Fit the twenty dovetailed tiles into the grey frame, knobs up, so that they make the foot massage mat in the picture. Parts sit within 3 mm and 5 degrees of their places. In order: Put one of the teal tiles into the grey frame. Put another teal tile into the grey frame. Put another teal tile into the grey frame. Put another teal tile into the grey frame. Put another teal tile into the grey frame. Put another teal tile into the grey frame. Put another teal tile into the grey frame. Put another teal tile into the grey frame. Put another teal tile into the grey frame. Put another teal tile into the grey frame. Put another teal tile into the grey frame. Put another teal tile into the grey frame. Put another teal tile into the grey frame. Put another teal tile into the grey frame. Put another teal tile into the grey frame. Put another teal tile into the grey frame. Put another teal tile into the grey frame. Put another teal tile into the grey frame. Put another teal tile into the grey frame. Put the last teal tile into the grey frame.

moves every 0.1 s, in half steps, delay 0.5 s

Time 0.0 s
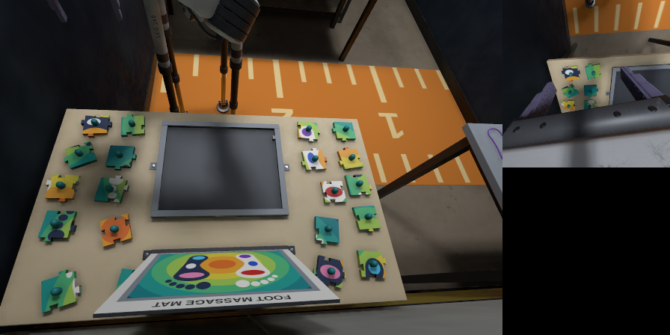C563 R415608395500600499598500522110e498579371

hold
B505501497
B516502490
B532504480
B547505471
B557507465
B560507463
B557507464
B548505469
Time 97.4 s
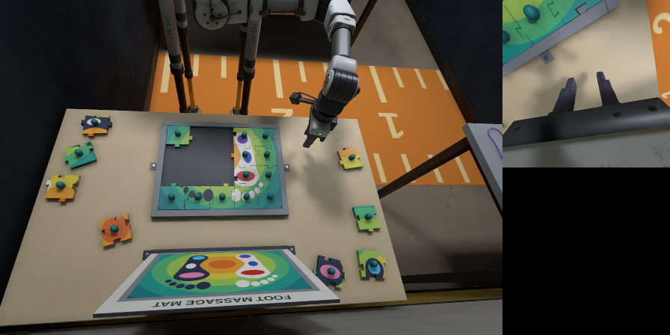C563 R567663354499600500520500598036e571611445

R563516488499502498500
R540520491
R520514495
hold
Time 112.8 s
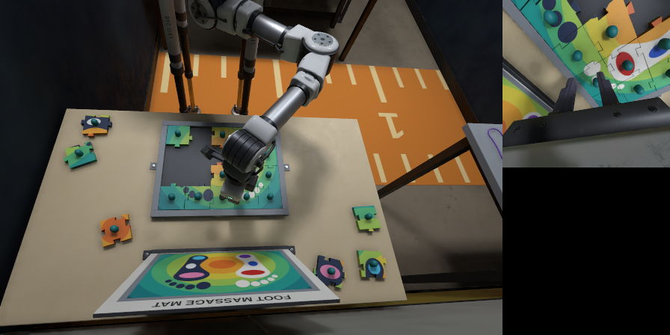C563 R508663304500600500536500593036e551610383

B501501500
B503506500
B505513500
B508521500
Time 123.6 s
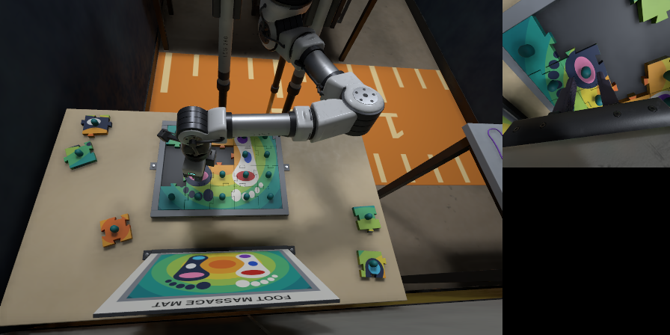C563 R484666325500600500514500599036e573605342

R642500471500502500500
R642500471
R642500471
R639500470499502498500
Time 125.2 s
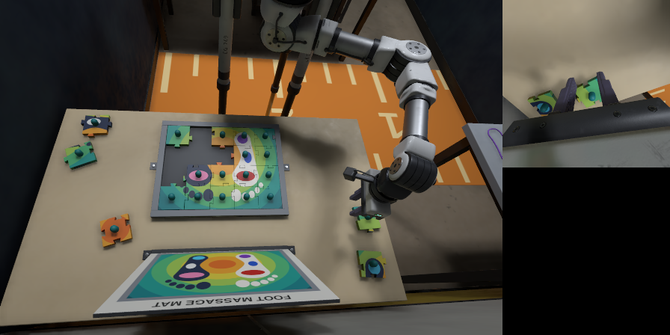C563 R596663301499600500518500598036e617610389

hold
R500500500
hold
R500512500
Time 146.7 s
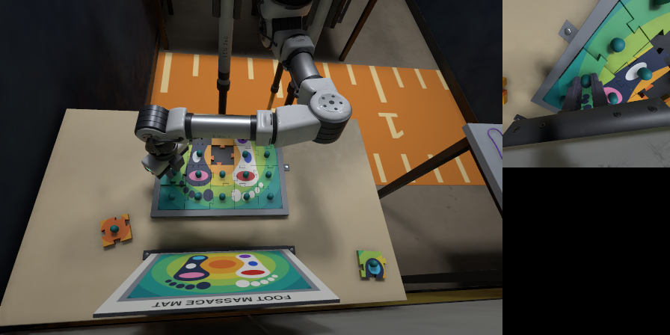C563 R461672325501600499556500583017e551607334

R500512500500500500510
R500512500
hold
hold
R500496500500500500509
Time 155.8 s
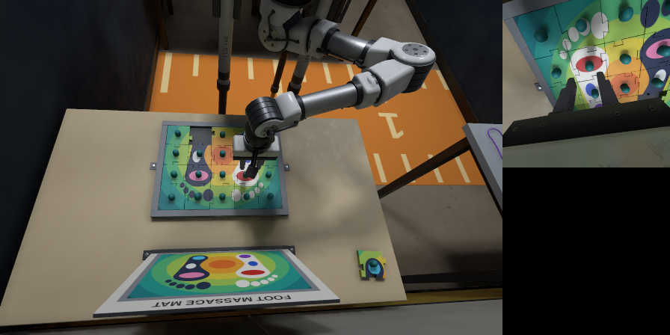C563 R522663325500600500400500499036e602596368

R618500414498530501500
R617500412500530500500
R619500411499530498500
R617502412497528499500
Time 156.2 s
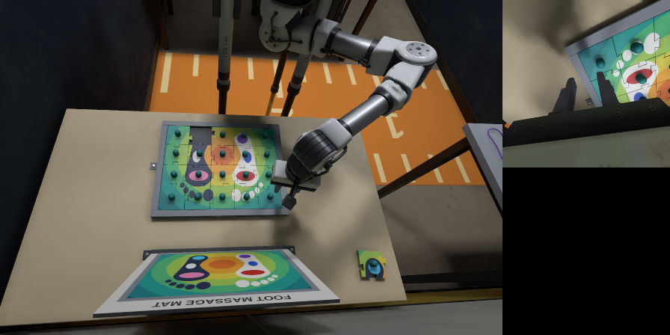C563 R546663307500600500402500519036e608601374

R618502414497528499500
R615502413499528498500
R604506418499526498500
R588510431497522499500
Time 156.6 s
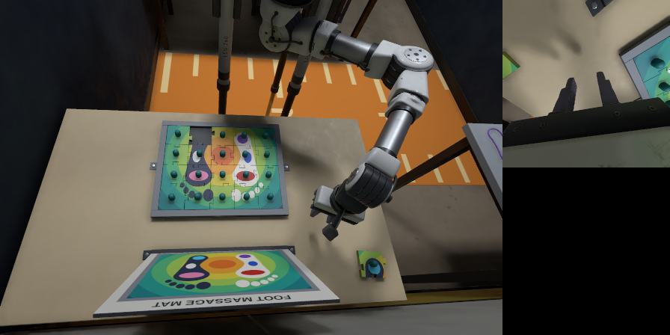C563 R570662289499600501408499538036e608604372

R562516451496516497500
R537518468498510496500
R516514483498506496500
hold
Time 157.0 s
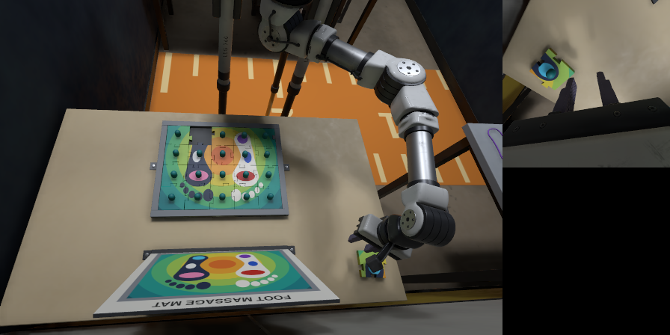C563 R594663273499600501416499555036e601608363

hold
hold
R499500498
R499504498
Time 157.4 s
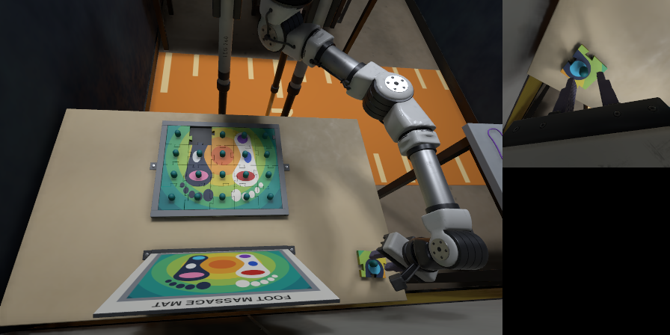C563 R603666266500600500421500562036e594610356

R499524498
R500542500501500502491
R500544500
R500528500
R498514501
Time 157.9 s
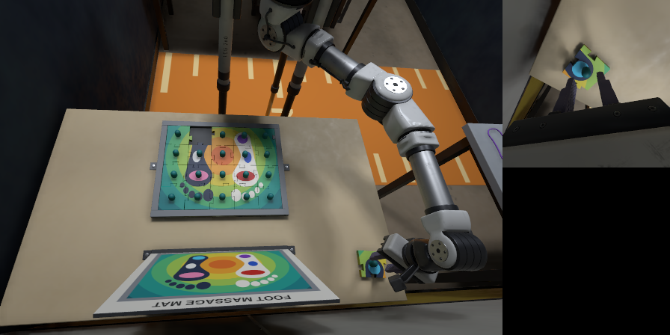C563 R603666265500600500422500562036e594611356

hold
hold
R502500499500500500473
hold
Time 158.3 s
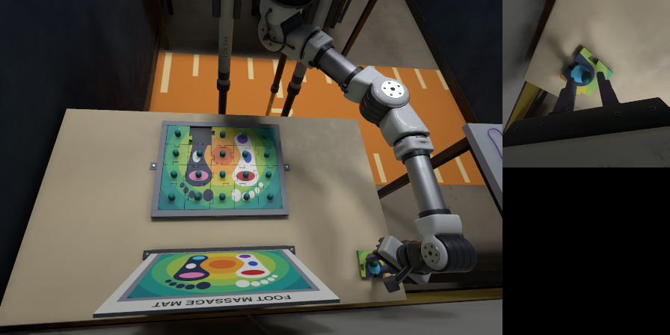C563 R603673265500600500422499562036e594614355

hold
hold
hold
hold
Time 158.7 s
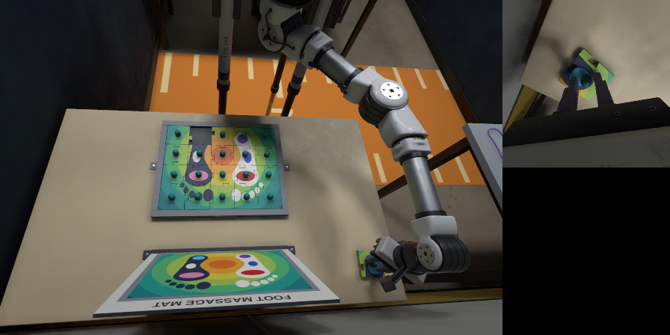C563 R603674265500600500422500562020e594615356

R496474502
R488446508
R461426529
R429432554500498500500
R403456574
R390480584500498500500
R383496588503498501500e536492549
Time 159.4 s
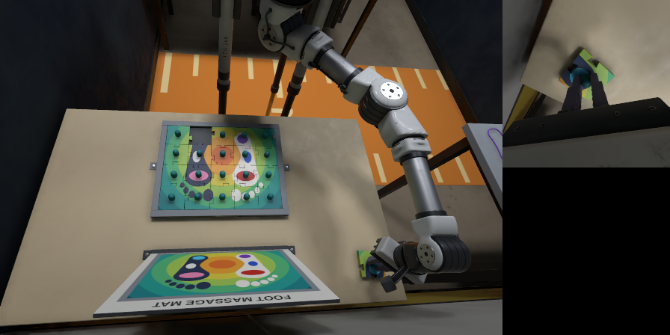C563 R603671265500600500422500562017e595612356

R381500589503496501500
R380500590
R380500590501498502500
R381500589501498502500
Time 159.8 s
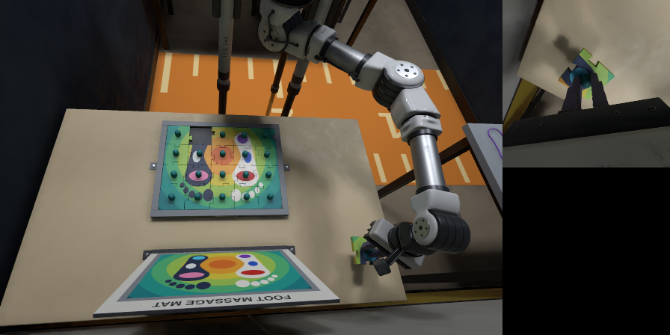C563 R588660277500600499421501561017e605605368

R381500589
R381500589501496502500
R379500588
R379500588
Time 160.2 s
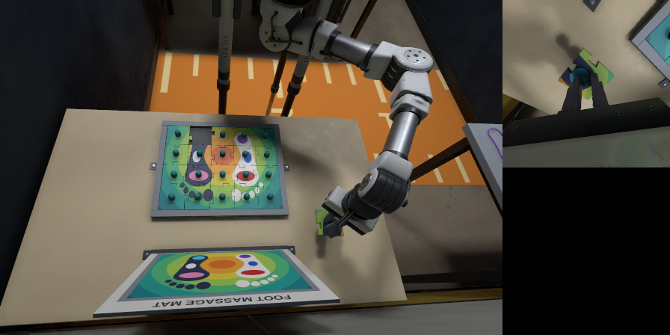C563 R564660295501600499420501560017e609603375

R379500588503498501500
R381500589e459488449
R381500589e448488441
R381500589500498500500e433484433
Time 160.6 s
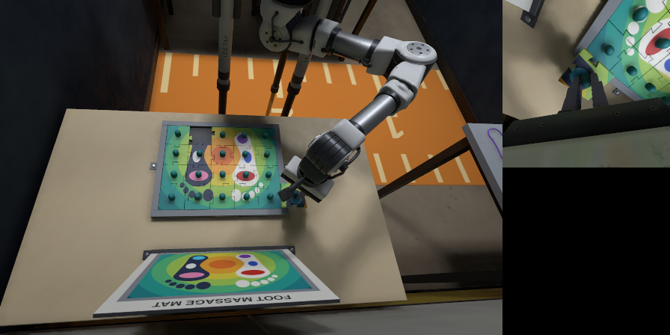C563 R541660313500600499419501558017e608600374

R379500588500496500500
R379500588
R383504588501498502500
R396518577501498502500
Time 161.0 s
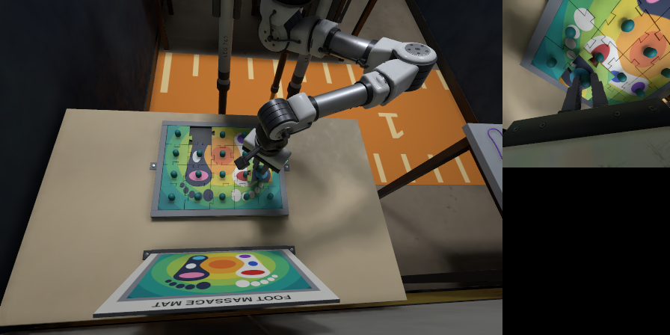C563 R517660331500600500418500557017e599597364

R415534563
R444540540
R471538522
R488524508
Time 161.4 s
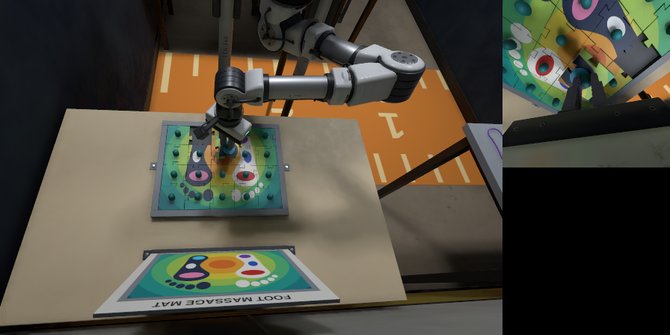C563 R493660349501600499417501556017e580591350

hold
hold
hold
R500504500501498502500
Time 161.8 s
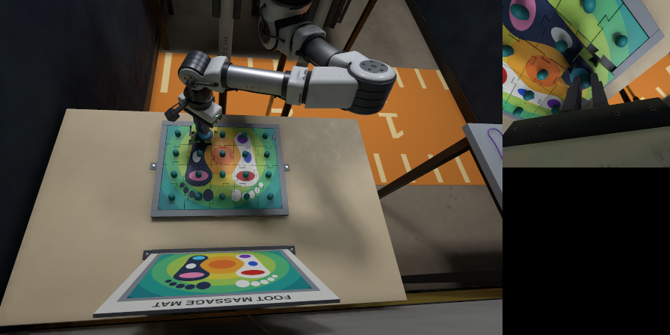C563 R478667360500600499417501555017e565592342

R498508501
R498514501503498501500
R500516500
R500512500
hold
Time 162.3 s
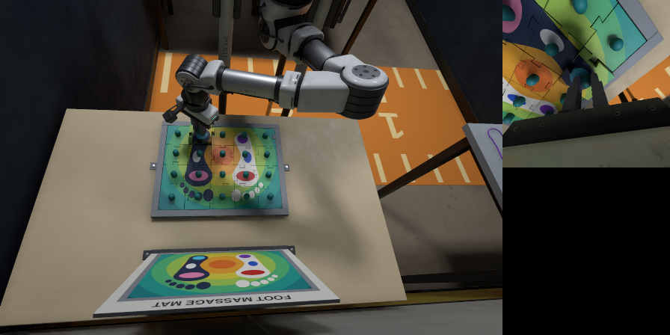C563 R477669361500600500417500555017e565593341

R500500500
hold
hold
R500506500
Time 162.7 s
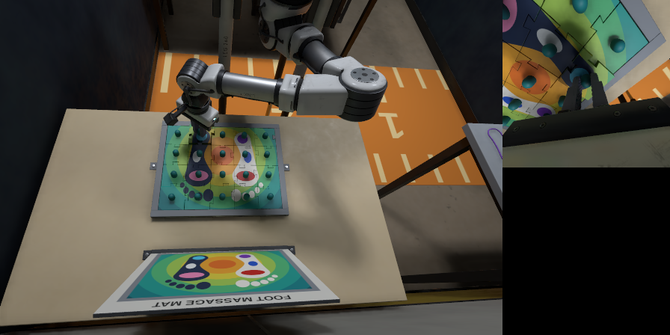C563 R477672361499600501416499554017e565595341

R500512500500500500510
R500512500
hold
hold
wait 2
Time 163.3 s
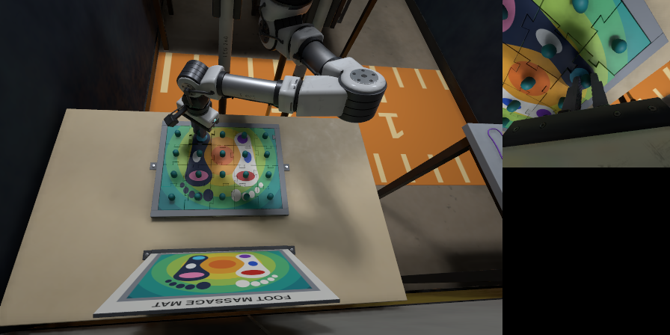C563 R477673361499600501416499554017e565595340

R500496500500500500509
R500482500
R500462500
R504436504
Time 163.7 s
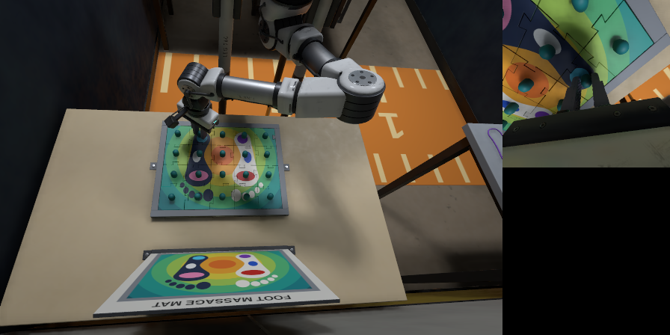C563 R477674361499600501416499554027e564595340

R510414511
R522404522e531464527
R531404536e538486521
R537418542e536508513
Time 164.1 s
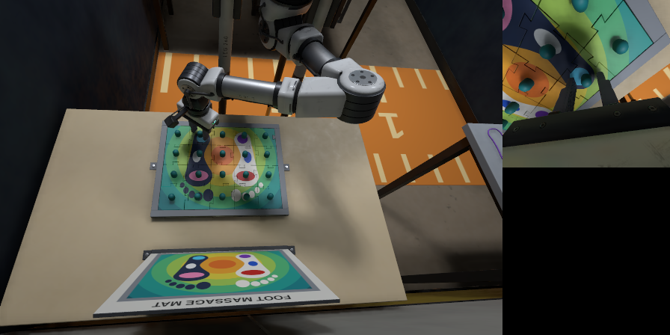C563 R477672361499600501416499554036e565594341

R536434540e531506513
R529454530e522498513
R520470521
R510486511
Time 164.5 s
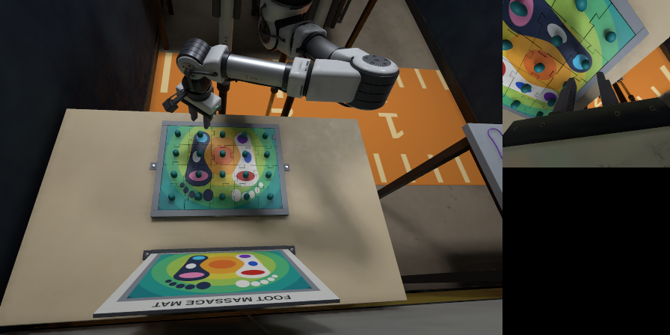C563 R480654364499600501416499554036e571587346

R504496504
hold
hold
hold
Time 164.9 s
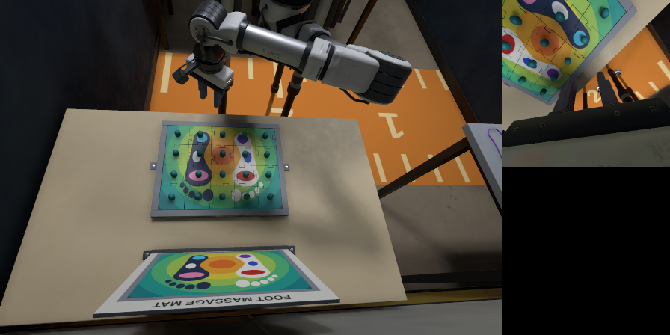C563 R487642371499600500416499554036e576587348

hold
hold
hold
hold
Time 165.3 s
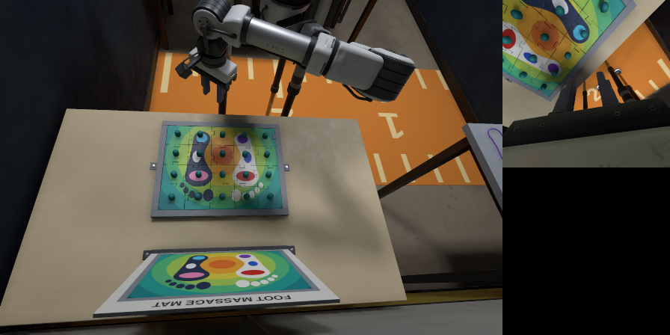C563 R487641372499600501416499554036e576587349

hold
hold
hold
hold
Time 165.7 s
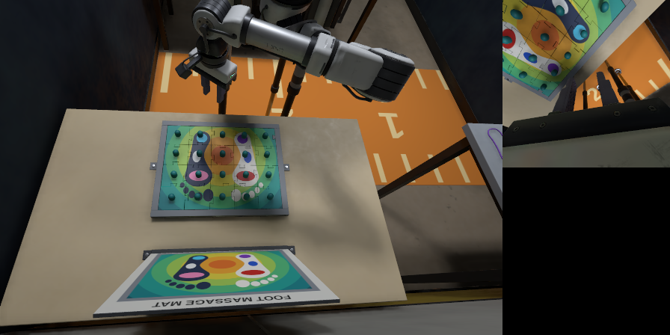C563 R487641372499600501416499554036e576587349

hold
hold
hold
hold
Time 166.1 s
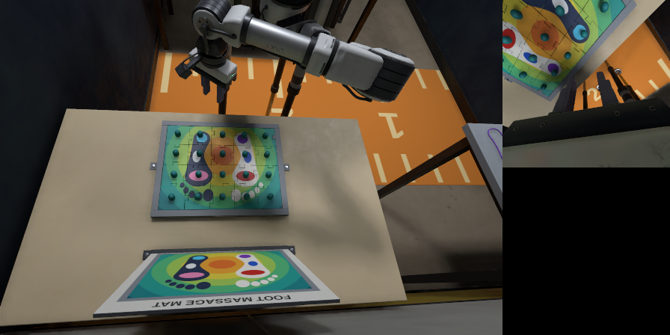C563 R487641372499600501416499554036e576587349

done
